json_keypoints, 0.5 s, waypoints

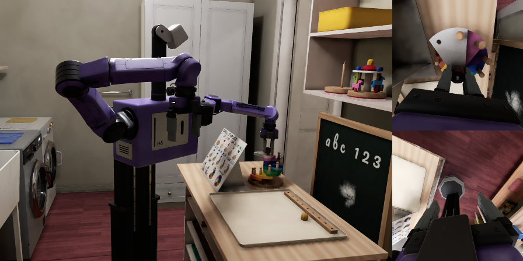R 385 -175 1258, 0 0 -100, 0 -100 0, 94. L 123 749 995, -1 1 -100, 77 64 0, 29. Base. Camera 1172 -946 1505, -68 71 -21, 72 69 3
{"right": {"points": [385.2, -175.3, 1378.1, 385.1, -118.3, 1258.1, 385.3, -232.3, 1258.1]}, "left": {"points": [123.6, 747.7, 1114.9, 141.7, 764.6, 995.0, 104.0, 733.6, 994.9]}, "base": [0.0, 0.0, 0.000]}

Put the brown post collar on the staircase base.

{"right": {"points": [385.3, -175.1, 1378.1, 385.2, -118.0, 1258.1, 385.4, -232.0, 1258.1]}, "left": {"points": [123.5, 747.8, 1103.7, 130.6, 755.6, 983.8, 115.2, 742.9, 983.7]}}
